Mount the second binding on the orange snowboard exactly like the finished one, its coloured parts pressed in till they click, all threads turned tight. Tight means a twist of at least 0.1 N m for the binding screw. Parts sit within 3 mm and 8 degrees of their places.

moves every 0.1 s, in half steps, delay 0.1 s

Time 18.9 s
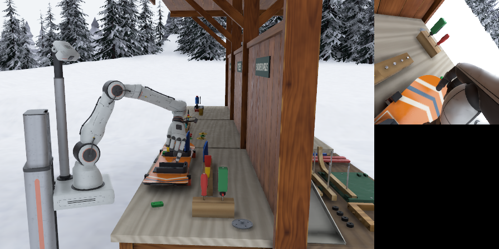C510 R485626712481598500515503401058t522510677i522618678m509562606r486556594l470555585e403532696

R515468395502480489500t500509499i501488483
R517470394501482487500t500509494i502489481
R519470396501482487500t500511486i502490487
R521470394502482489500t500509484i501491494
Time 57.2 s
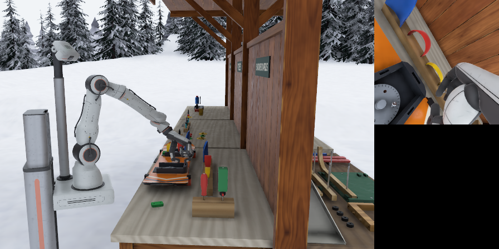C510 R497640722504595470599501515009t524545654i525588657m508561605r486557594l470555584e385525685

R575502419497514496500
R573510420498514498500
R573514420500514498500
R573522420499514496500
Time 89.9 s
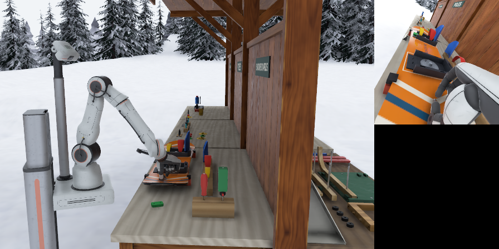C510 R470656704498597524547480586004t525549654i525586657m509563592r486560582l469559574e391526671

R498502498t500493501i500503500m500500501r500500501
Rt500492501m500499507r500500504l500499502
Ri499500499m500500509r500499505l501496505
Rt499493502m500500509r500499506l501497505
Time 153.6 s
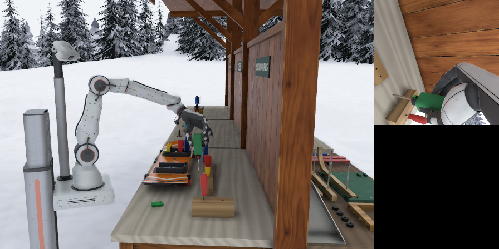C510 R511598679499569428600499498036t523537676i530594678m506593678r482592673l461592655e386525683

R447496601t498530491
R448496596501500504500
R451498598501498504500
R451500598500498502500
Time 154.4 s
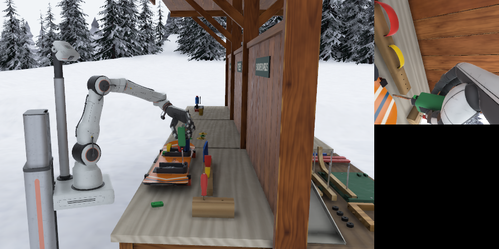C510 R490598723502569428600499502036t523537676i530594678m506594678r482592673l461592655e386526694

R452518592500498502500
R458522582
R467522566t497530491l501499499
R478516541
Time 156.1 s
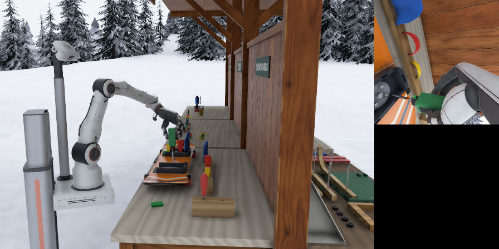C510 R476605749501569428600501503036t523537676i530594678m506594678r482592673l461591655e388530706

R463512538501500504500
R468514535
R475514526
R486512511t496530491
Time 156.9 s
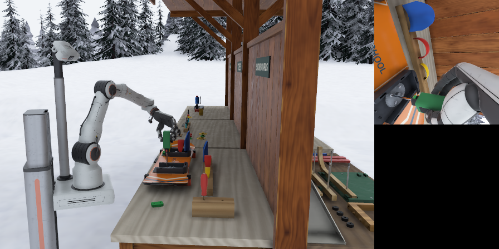C510 R469611757500569428600503503036t522537676i530594678m506594678r482593673l461592655e388532711

hold
R499498496
R499498494
R500500492
R501502494
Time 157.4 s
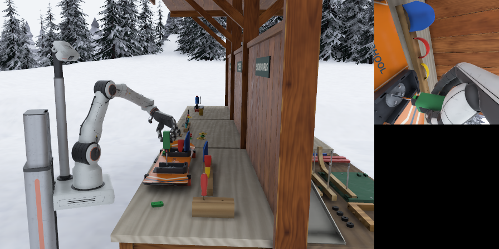C510 R469611756500570428600503503036t522537676i530594678m506594678r482593673l461592655e388532711

R501502494
R501502494
R501508494
R499514496
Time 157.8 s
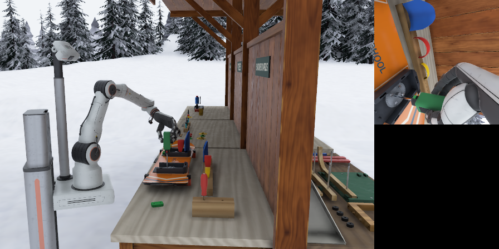C510 R469613756500570428600503503036t522537676i530594678m506594678r482593673l461592655e388532711

R498516498
R497522496
R497522495t504532491i499485496r500496499l500499500
hold
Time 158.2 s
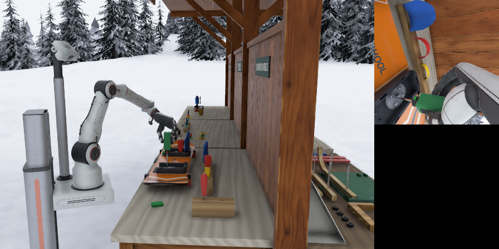C510 R470614756501569428600501503036t519536676i529592677m506593677r482593673l460593655e388533712

hold
hold
R497518495
hold
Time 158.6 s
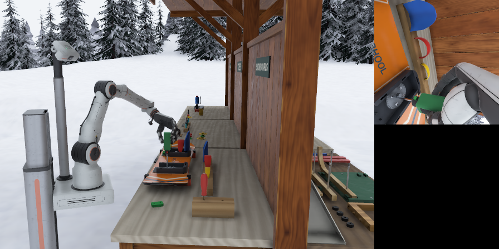C510 R469614756501569428600502503036t519536676i529593677m506593677r482593673l460593655e388533712

hold
R496516493
hold
hold
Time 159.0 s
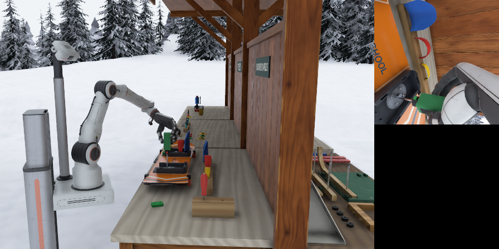C510 R469614756501569428600502503036t519536676i529593677m506593677r482593673l460593655e388533712

hold
hold
hold
hold
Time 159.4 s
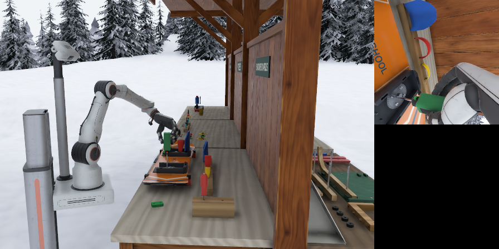C510 R469614756501569428600502503036t519536676i529593677m506593677r482593673l460593655e388533712

hold
hold
hold
hold
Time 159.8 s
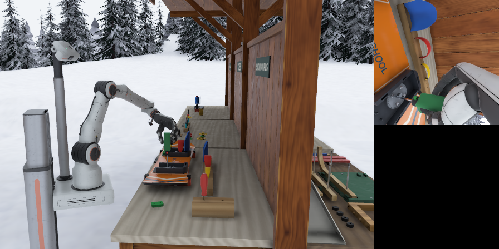C510 R469614756501569428600502503036t519536676i529593677m506593677r482593673l460593655e388533712

hold
hold
Rt507534490i500488497m500494498
Ri500492499m500495500
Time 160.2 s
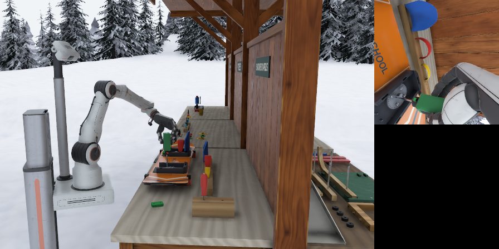C510 R469615756502569428600502505036t516533677i529589676m506592676r482593673l460592655e388533711

hold
hold
R495500497498500502500t510535490i500491498m500495499
R494492499498496502500
R494490499500490502500t509536489i500490497l500499500
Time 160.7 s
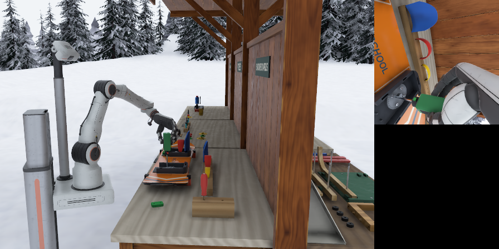C510 R469615756503569428600502506036t517533677i530590677m506592677r482594673l460592655e388532711

R494490499502486500500
R494492499500486500500i499487496m500493498
R494490499500486500500
R494490499500484500500t504532490i499484495l500498500
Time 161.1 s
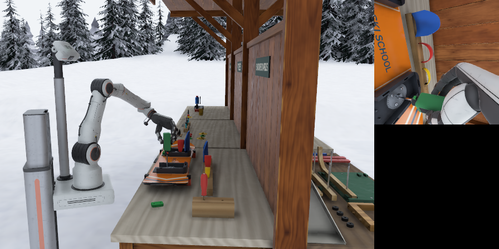C510 R469614756512569429598503519036t522536677i530593678m506594678r482593673l460592655e384529705

R493490497502484498500
R496484499502488498500
R497484496500494500500t501530491i499482495m500491497r501496499l501500500
R500488498500498500500
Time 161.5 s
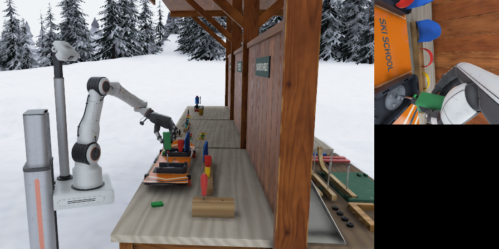C510 R468612756520569431595503530036t524537676i530595678m506594678r482592673l460590655e381527700

Rt499530491
hold
hold
R506490491500506500500
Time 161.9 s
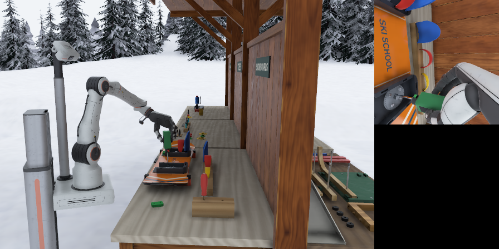C510 R468611756520569431595503530036t523537676i529595678m505593678r482592673l461591655e381527700

R513482485500512500500
R517478482500514500500t498530491
R517480482500514500500
R516484480500512500500
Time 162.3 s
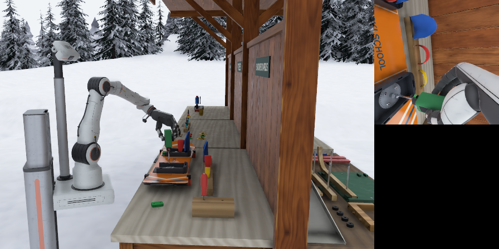C510 R471607753513570429598503521036t523537676i529595678m505594678r482592673l461591655e383528701

R516488480500512498500
R515492483498512498500t497530491m501491497
R517492482498512500500
R517492482500510500500
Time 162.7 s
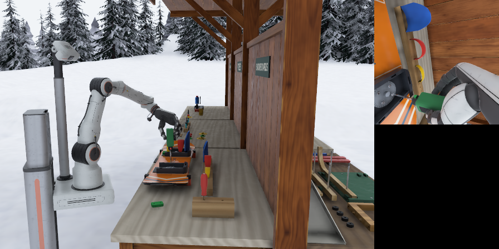C510 R474606750507569428599503513036t522537676i529594678m506594678r482592673l461591655e385528703

R517492482500510500500
R515494483500510500500
R513494485500510498500
R506494491t496530491l501499500
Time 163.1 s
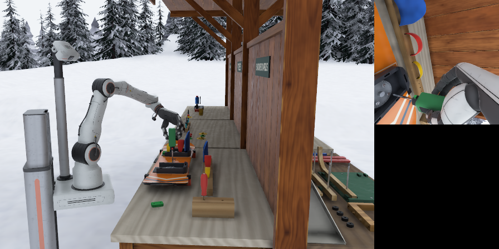C510 R478605746501570428600503504036t522537676i529594678m506594678r482592673l461591655e388530704

R501496494
hold
hold
hold
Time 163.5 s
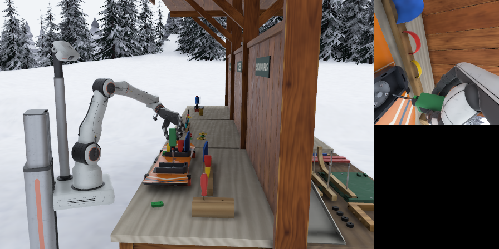C510 R478605746501569428600502503036t521536676i529594678m506593678r482593673l461592655e388530704

R495514505498500500500
R492530510498500502500
R495530503
R501518494
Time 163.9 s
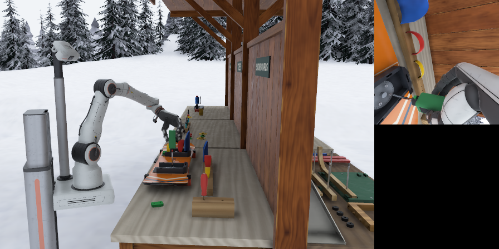C510 R477610747500569427600503503036t521536676i529594678m506593678r482593673l461592655e389531707

R500508492
hold
hold
Rt496531491
hold
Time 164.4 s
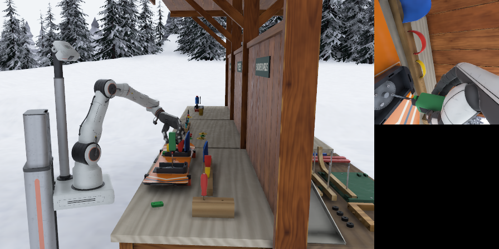C510 R478611746500569427600503503036t521536676i529594678m506593678r482593673l461592655e389531706

R499496496
R501498496
R503500495
R503502493
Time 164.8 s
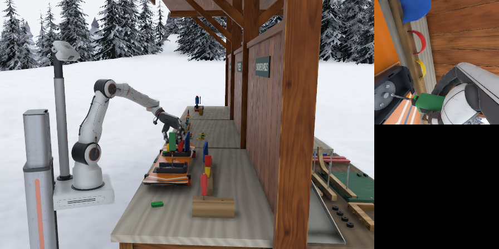C510 R478612746500569428600503503036t520536677i529593678m506593678r482593673l461592655e390531706

R501502494
R501502494
R501504494
R499510496
